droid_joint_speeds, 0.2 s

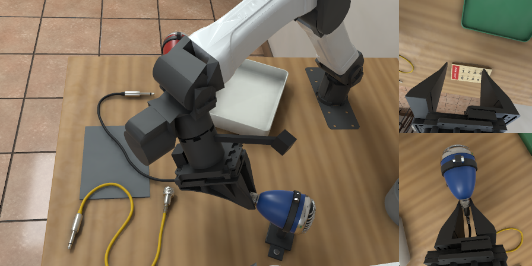R joints 34 41 69 79 61 54, 315 11 75, -39 32 -86, 41 90 15, 18. L joints 0 26 75 80 89 1, 398 294 112, -2 -2 -100, -2 100 -2, 75. Camera 493 394 663, -14 -66 -74, -99 11 9

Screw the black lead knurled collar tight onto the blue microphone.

[0.07, 0.38, -0.65, 0.64, 0.24, 0.14, 0.81, 0.00, 0.00, 0.00, 0.00, 0.00, 0.00, 0.00]
